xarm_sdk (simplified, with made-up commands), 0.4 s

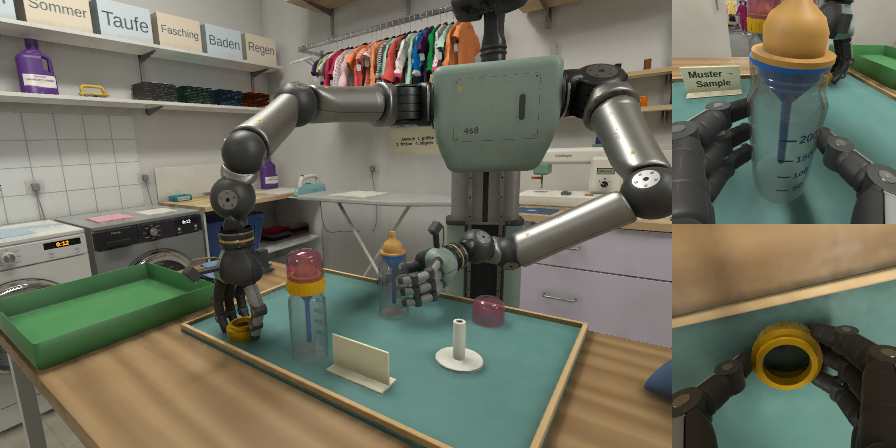R 626 -468 29, 1 0 -100, -53 -85 -1, 54, tips 0 -34 144, 23 31 146, 0 37 147, -23 30 146. L 486 -210 69, 72 -68 -17, -69 -73 0, 51, tips 0 35 144, 23 -33 146, 0 -34 146, -23 -34 146. Base. Camera 1219 -114 337, -94 -27 -19, -27 96 -5
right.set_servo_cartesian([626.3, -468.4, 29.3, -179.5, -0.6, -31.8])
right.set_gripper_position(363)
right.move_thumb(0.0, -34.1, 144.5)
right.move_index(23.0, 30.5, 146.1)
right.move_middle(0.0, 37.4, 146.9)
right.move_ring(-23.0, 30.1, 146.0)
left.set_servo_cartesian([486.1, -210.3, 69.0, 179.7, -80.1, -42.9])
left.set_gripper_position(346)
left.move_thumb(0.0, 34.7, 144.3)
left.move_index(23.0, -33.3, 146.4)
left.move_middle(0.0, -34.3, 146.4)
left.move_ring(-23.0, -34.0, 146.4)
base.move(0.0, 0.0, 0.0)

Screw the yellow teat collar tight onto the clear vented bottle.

right.set_servo_cartesian([625.2, -465.8, 66.9, -179.5, -0.5, -28.8])
right.set_gripper_position(256)
right.move_thumb(0.0, -3.3, 134.3)
right.move_index(23.0, 15.1, 142.0)
right.move_middle(0.0, 11.5, 140.9)
right.move_ring(-23.0, 15.1, 143.0)
left.set_servo_cartesian([486.0, -210.5, 69.0, 179.4, -80.2, -42.7])
left.set_gripper_position(245)
left.move_thumb(0.0, 4.7, 135.3)
left.move_index(23.0, -16.5, 142.6)
left.move_middle(0.0, -15.7, 142.3)
left.move_ring(-23.0, -16.3, 142.4)
base.move(0.0, 0.1, 0.0)
